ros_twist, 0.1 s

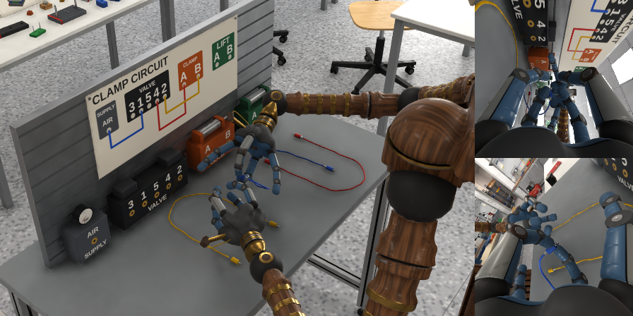R 666 48 127, -22 91 -35, 10 -34 -94, 8, tips 0 -13 162, 116 0 177, 1 14 162, -116 0 177. L 646 131 133, 87 -49 3, 35 66 67, 30, tips 0 25 179, 25 0 179, 0 -25 179, -25 0 179. Base. Camera -217 1160 1286, 50 -62 -61, -78 -63 0

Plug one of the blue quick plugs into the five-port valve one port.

right_twist: {linear: {x: 0.024, y: 0.034, z: 0.016}, angular: {x: 0.36, y: 0.09, z: -0.73}}
right_gripper: {position: 0.000}
right_thumb: {thumb_x: 0.000, thumb_y: 0.000, thumb_z: 0.000}
right_index: {index_x: 0.000, index_y: 0.000, index_z: 0.000}
right_middle: {middle_x: 0.000, middle_y: 0.000, middle_z: 0.000}
right_ring: {ring_x: 0.000, ring_y: 0.000, ring_z: 0.000}
left_twist: {linear: {x: 0.004, y: -0.020, z: 0.004}, angular: {x: 0.00, y: 0.00, z: 0.00}}
left_gripper: {position: 0.030}
left_thumb: {thumb_x: 0.000, thumb_y: 0.000, thumb_z: 0.000}
left_index: {index_x: 0.000, index_y: 0.000, index_z: 0.000}
left_middle: {middle_x: 0.000, middle_y: 0.000, middle_z: 0.000}
left_ring: {ring_x: 0.000, ring_y: 0.000, ring_z: 0.000}
cmd_vel: {linear: {x: 0.000, y: 0.000}, angular: {z: 0.00}}
